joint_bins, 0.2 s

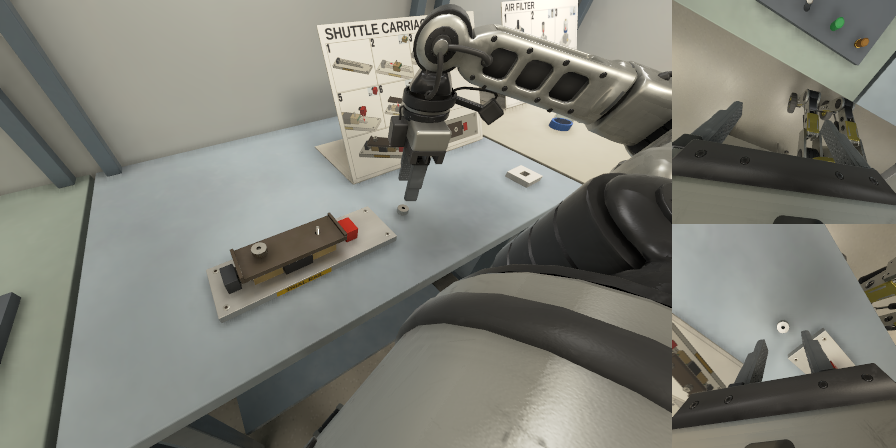R joints 102 100 -88 127 -83 103 -18, 278 -406 73, 0 0 -100, -71 70 0, 48. L joints 126 86 -93 130 -66 113 -131, 271 330 155, 1 1 -100, 0 -100 -1, 110. Torso joints 349. Base. Head -44 45. Camera 99 -57 344, 51 -49 -71, -69 -72 0

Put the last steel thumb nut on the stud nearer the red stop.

134 132 108 130 118 117 125 111 128 128 128 128 128 128 128 255 129 128 128 128 128 128
